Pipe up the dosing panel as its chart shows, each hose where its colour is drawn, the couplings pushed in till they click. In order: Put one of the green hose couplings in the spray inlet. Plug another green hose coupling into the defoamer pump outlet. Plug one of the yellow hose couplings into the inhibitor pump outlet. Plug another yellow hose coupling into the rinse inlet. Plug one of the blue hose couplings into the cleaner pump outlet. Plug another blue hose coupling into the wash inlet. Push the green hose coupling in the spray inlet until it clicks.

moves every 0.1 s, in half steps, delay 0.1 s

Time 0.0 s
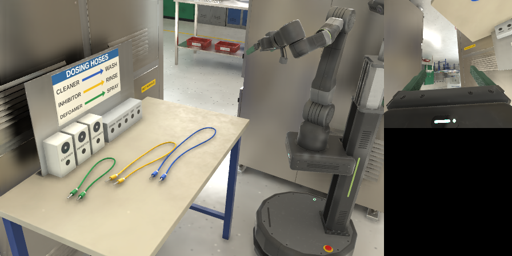C529 R575619635467555576409503458110e661586651

hold
B500502499
B501507496
R500500500 B502515492
B504523488
B505530484
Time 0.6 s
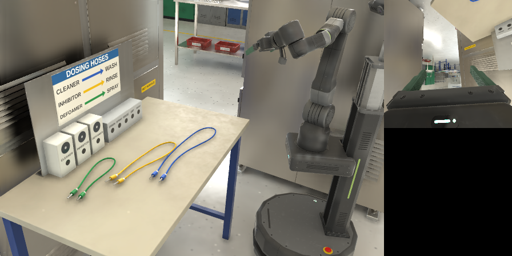C529 R573619632468555577408503460110e660586646

B506536481
B506542477
B508548474
B509554471
B510558469
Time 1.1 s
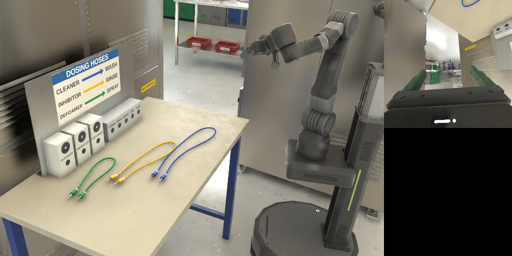C529 R565619617476555580405503469110e653586623

B511562467
B511565465
B512568464
B512569463
B512570462
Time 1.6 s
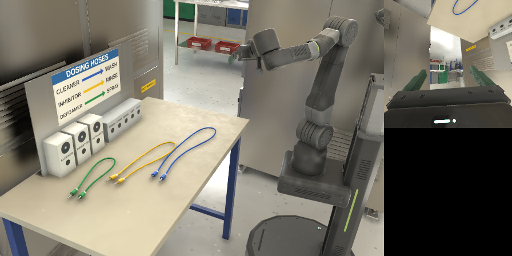C529 R553619599485555582402503480110e642586598

B512570462
B513570463
B512568464
B511565464
B511562466
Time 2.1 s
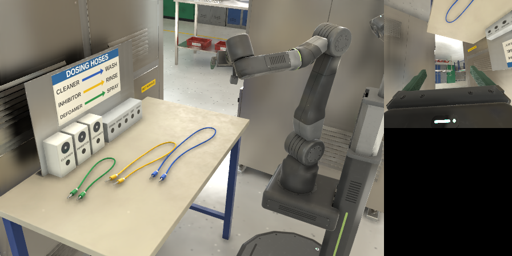C529 R535619580497555583400503494110e623586566

B510559469
B509555471
B508549473
B507543476
B506537480
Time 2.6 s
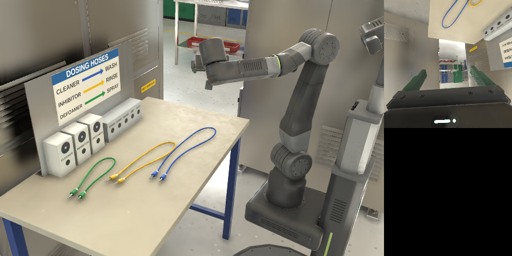C529 R518619566507555583400503507110e602586539

B505531484
B504524488
B503517491
B501509495
hold
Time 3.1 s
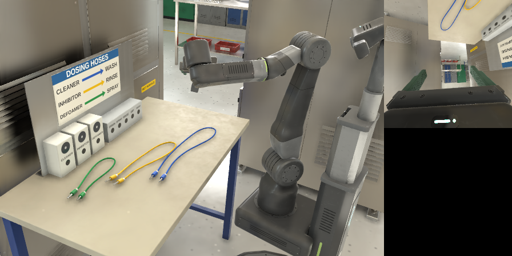C529 R511619562511555583401503511110e594586532

hold
hold
hold
R490502497501504510460
R477504495501508521460
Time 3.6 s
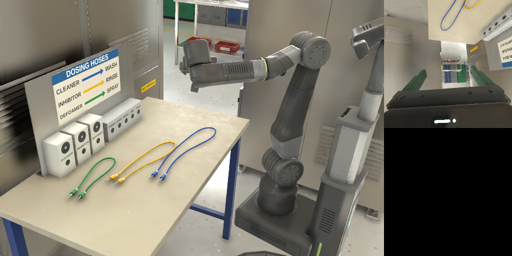C529 R511619561511555583401502511110e594586531

R463508492501514534460
R452512489501518546460
R442514484501520552460
R441516482498522556460
R438518481497524558500
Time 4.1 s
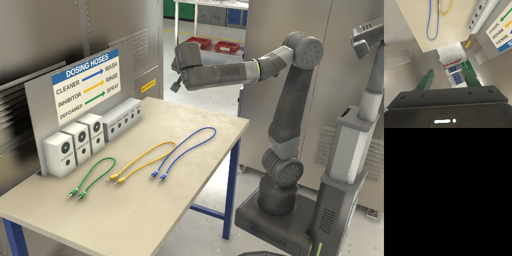C529 R497623557500558582413460529070e586586528

R436516480496524561500
R438518479493524560500
R442518478490524556500
R441518476488524557500
R438520475489526559500
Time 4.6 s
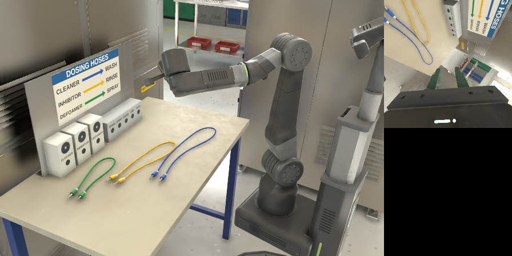C529 R480627551487560579455426549030e576587525

R439520477486526558500
R443520475485526554500
R442520474481526555500
R441522470479526556500
R443520471479526554500
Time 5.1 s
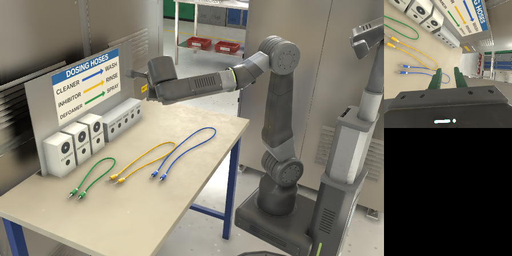C529 R465633544476562575506424565030e568588522

R445520470478526552500
R445522470476528553500
R445524468474528553500
R446524468472528552500
R449522469470528548500
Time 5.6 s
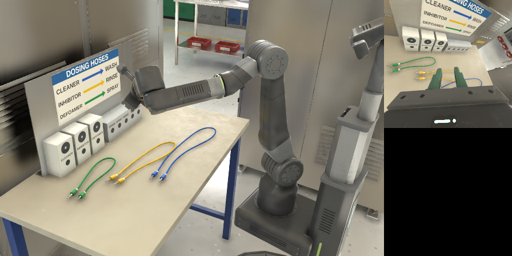C529 R448640534462564568559460570030e557591517

R453520470471526544500
R458520470474524541500
R469516477480518533500
R478510484484512522500
hold
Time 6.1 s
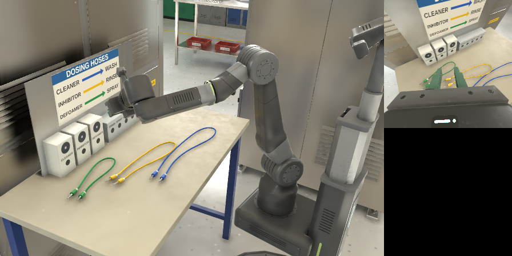C529 R437645527454564562580498561030e551594514

R499500498
R503498501
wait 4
R505498502
hold
hold
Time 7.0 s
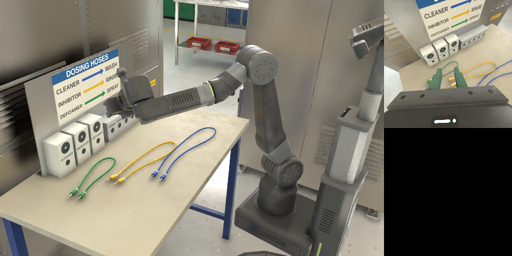C529 R437645527454564561580499560030e551594514

hold
hold
R503508501e500510500
R503524501e500526500
R503540501e500538500
R501548502e497542499
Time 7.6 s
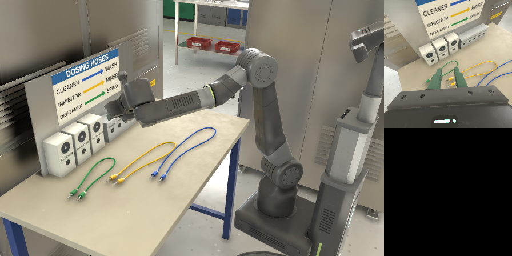C529 R437650527454564561580499560030e551599514

R501548502e497542499
R503542501e500542500
R503538501e500542500
R503528501e502540499
R503514501e502528499
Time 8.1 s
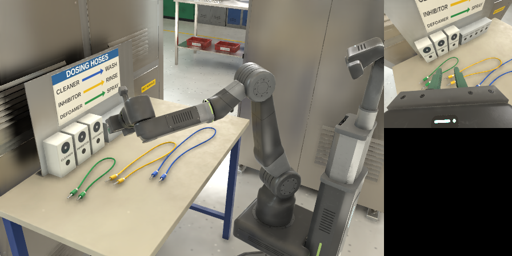C529 R437661527454564561580499560030e551608514

hold
hold
hold
hold
R493508498501488502500
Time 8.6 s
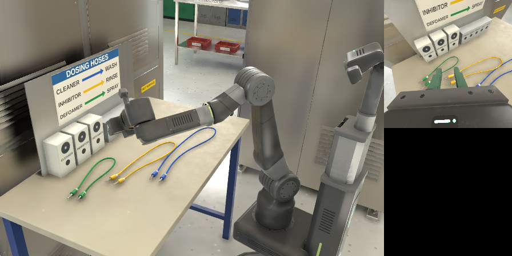C529 R437662527454564561580499560030e551611514

R484518497501474502500
R475526496500460500500
R468532494501448502500
R464536494501440502500
R463538492501436502500
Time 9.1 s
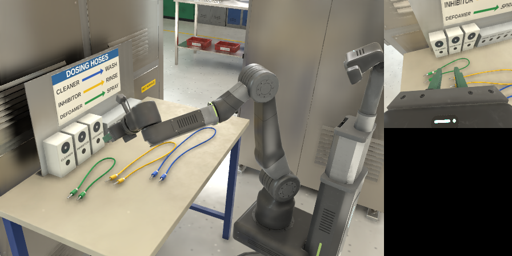C529 R431669525435563543555499583030e554610518

R465536491499440503500
R470530493499446503500
R475526494499452503500
R478522497501460502500
R482518498501466502500
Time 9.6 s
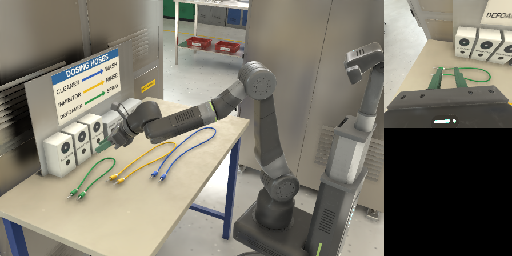C529 R421678523422562504504500600030e553610523

R484516497500470500500
R486516496500472500500
R485516495500470500500
R483518495500466500500
R482520496498464501500
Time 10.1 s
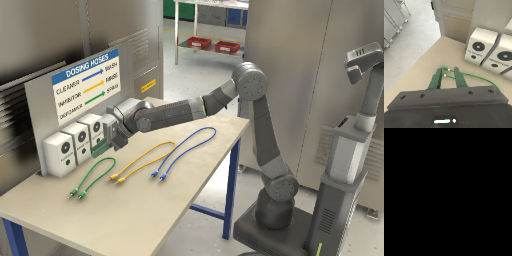C529 R417683522423561484479500598030e548611524

R481522494498460501500
R478524493501456502500
R472532493499448503500
R468538492499438503500
R466542493498434501500
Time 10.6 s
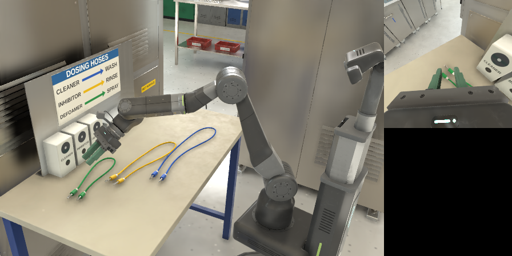C529 R408692520439560449436499577030e530621533

R468544492498436501500
R470544492498440501500
R475542494496446501500
R482532496498458501500
R489522498498472501500
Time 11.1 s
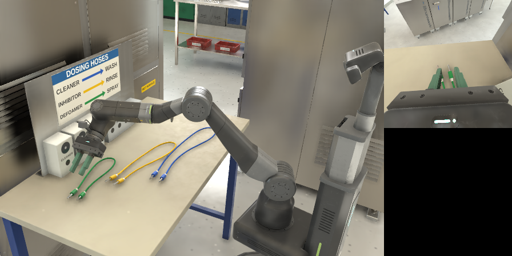C529 R400703518472559424406500534030e505644541

hold
R501502502500496500500
hold
R502500499
hold
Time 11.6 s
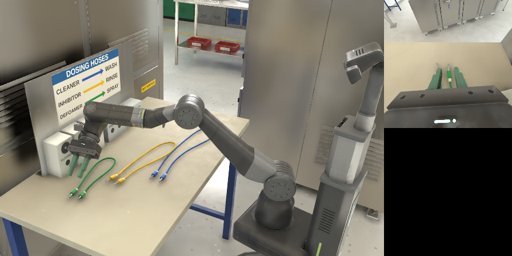C529 R399704518477559422404500528030e502648541

hold
hold
R502496499
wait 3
R499520490500498500500
R495542480500496500500
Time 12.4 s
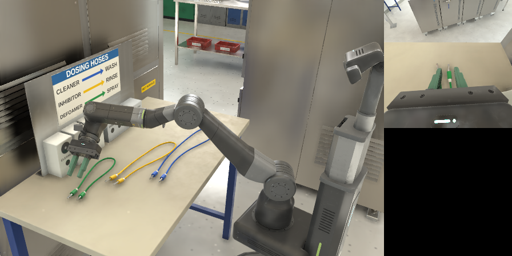C529 R399704517477559422404500528030e501649541

R495554479500496500500
R496550482499496503500
R498548488
R500540494
R501520497
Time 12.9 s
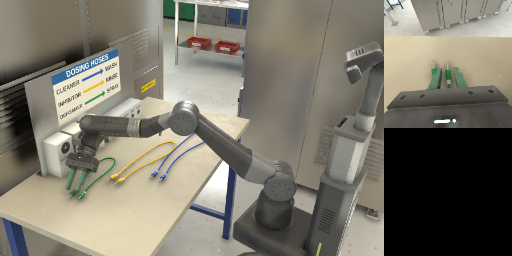C529 R397719512480558421403500525030e497655539

R502504499
hold
R502502499502500499470
hold
hold
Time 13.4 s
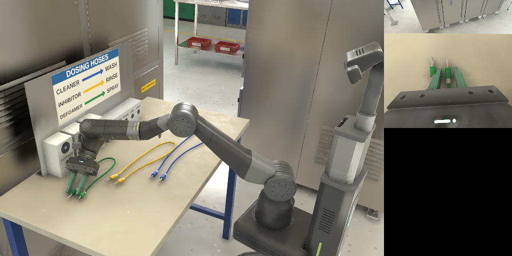C529 R397720512479559422403500525030e496655539

hold
hold
hold
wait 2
R501474502
R502444506500504500500
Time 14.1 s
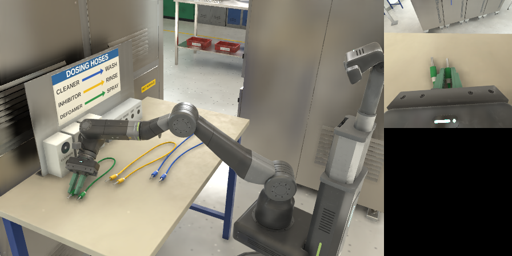C529 R397720512480559422403500525015e497655539

R512408523500512500500
R522392545502520499500
R528394569504532499500
R537414587506542498500
R544440608506550498500
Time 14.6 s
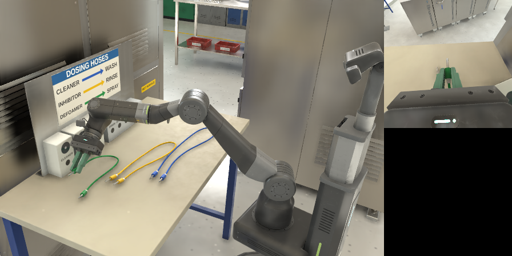C529 R400698521468560426408500540014e508640541

R548464621505556496500
R550484626505560496500
R553494628505562496500
R554498630504562494500
R554498631504562492500
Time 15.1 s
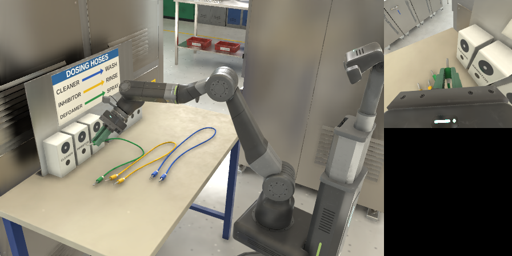C529 R413689554437563454441500581014e531621546

R553500634504564492500
R553500634504564492500
R555506633502564493500
R554516631502564493500
R549538623502560493500
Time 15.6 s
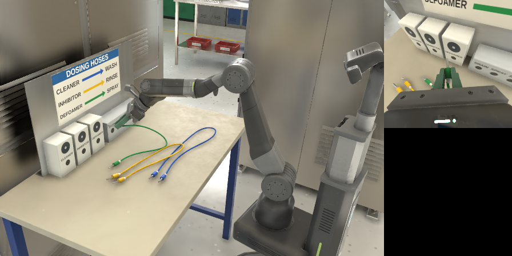C529 R429690594428569501502501600014e544615548

R543560612501554496500
R529580589501542496500
R511586568501530497500
R490566544499516498500
R478538527500506500500
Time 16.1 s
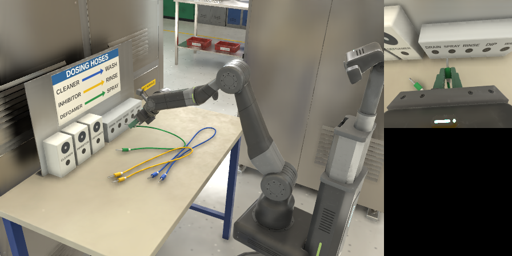C529 R436707618436572527539500592014e538619553

R483516512
hold
R499498498
hold
hold
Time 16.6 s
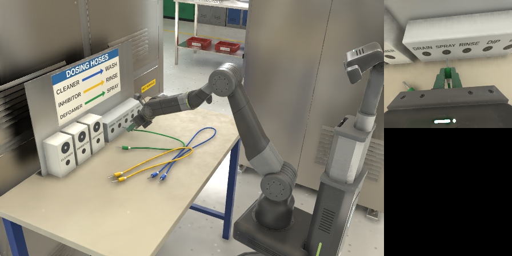C529 R432712622436572529541500591014e533623556

hold
hold
R500500500
hold
hold
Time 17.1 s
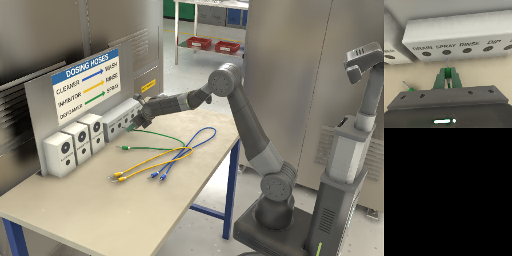C529 R432712622436572529541500591014e533623556

hold
R500494500
R498490501501502502500
R496490501
R496490501501500502500
R493494505
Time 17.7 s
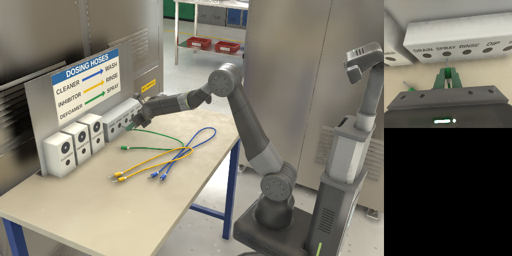C529 R431711622436571530542500591014e533623556

R491496505
R491500503
R491498503
R491498505
R493498505
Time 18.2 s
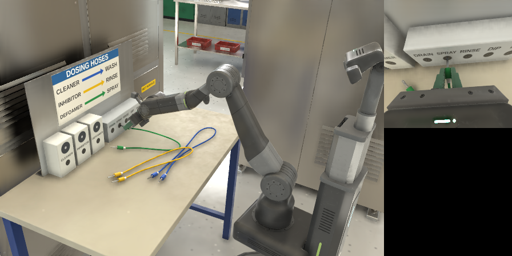C529 R428710623436571530542500591014e531624557

R496498501501500502500
hold
hold
R492498503
R484498508
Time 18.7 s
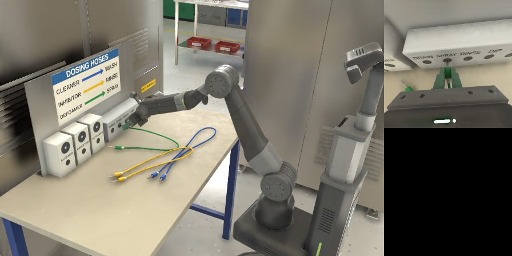C529 R427710624436570530542500591014e530625557

R476498510
R473498514
R474498511
R471498514
R474498511
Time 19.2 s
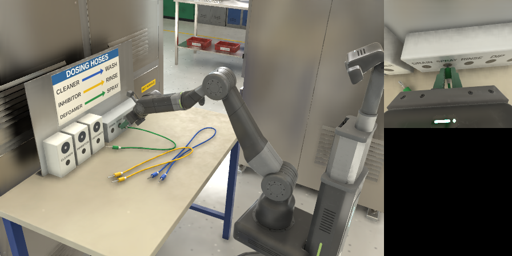C529 R423710626437572529542500591014e526628559

R500500500500500500500
hold
hold
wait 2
R500498500
R502498499
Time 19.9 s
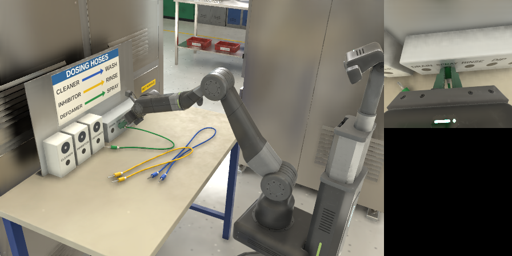C529 R423710626437572529542500591014e526628559

hold
R506498498
R508498497
hold
hold
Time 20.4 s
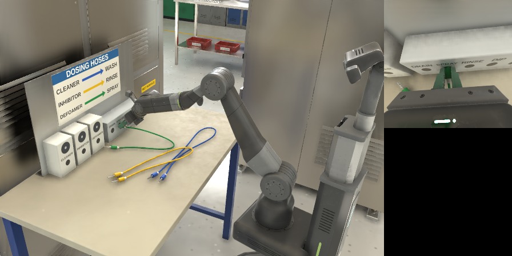C529 R423710626436571529542500591014e527628559

hold
R507498495499500498516
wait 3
R506498498500500500500
hold
hold
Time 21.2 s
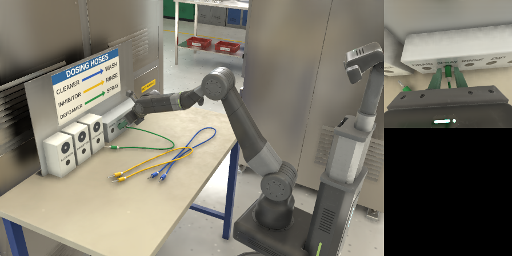C529 R423710626437572529542500591030e527627559

hold
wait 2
R511480494
R521458486501498502500
R524440471501488504500
R516438456502474506500
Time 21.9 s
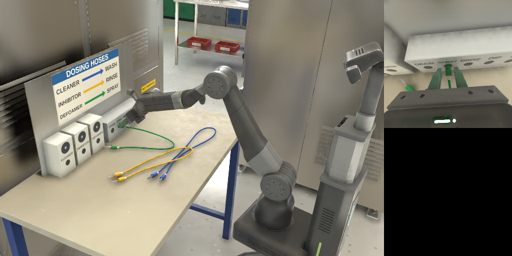C529 R425706624436571529542500591030e530625557

R504450439503460508500
R492466429501450510500
R486490424500446513500
R486508424500446513500
R490524434500452513500
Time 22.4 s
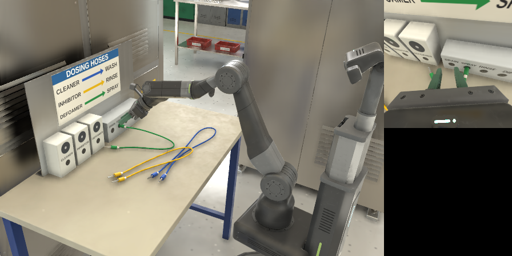C529 R425696606423564500501500600030e538619555

R492532446498460511500
R495532461498470507500
R498524475499480503500
R502510487498490501500
hold
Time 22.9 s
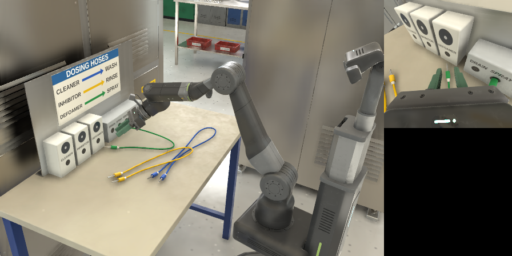C529 R423703595422559479473499596030e535622559

R502500499
hold
hold
hold
R504498499
hold
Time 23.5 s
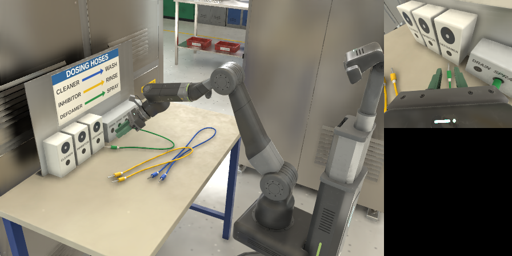C529 R423704595423559477472500596030e535622559

hold
hold
R495520498
R488544496501500502500
R486556496
R488552496
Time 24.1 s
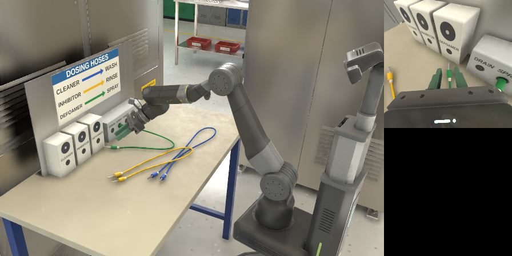C529 R422708594422559477472500596030e533624560

R492546496
R495538498
R499520498
R502506499
hold
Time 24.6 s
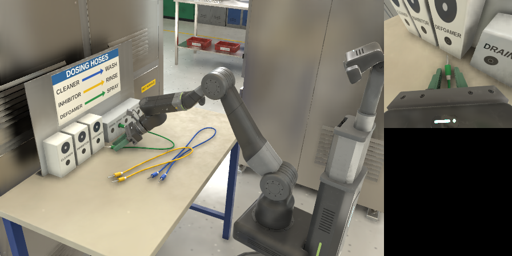C529 R420720594422559477472500596030e527629563

R502498499500500500470
hold
hold
hold
hold
hold
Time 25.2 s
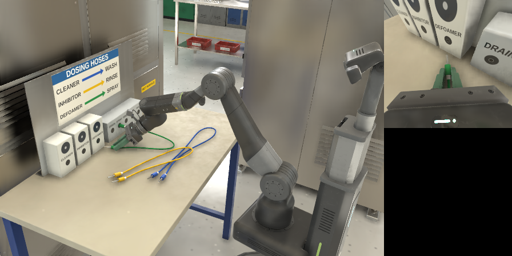C529 R420720594422559477472500596015e527629563

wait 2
R506476498
R509454495500502500500
R512438487501514496500
R511436482501526491500
R508444480502532489500
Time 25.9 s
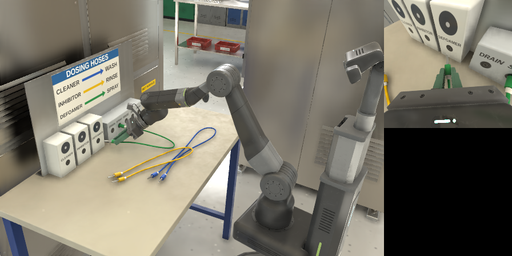C529 R422708591422561485481500598015e534622556

R502460482502532489500
R500470483500532489500
R502476482500532489500
R503490484500530489500
R503504484499530490500
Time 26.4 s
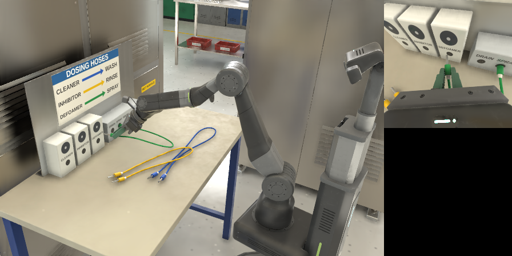C529 R422701587428569508510500599015e538617544

R502514487499530490500
R500518487499530490500
R494526489497532491500
R487532492495530493500
R479528501498520494500
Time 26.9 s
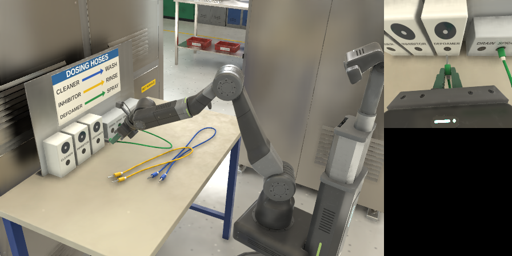C529 R421707584439576523535500594015e534619540

R477518508499510498500
R488508508
hold
hold
hold
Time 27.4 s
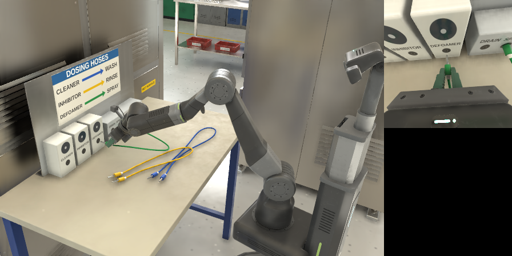C529 R417710585442577527542500591015e527623540

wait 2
R496498501
R491498503
R489498506
R490498508
R489498506
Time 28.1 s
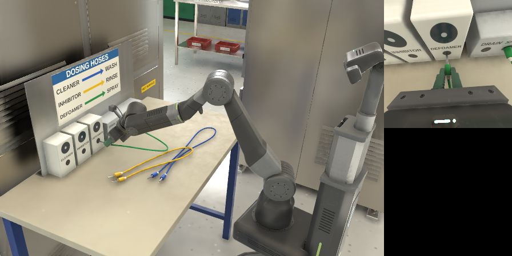C529 R415710586442577527542500591015e526624540

R487498506
R482496508501500502500
R479500512
R477498512
R469498515
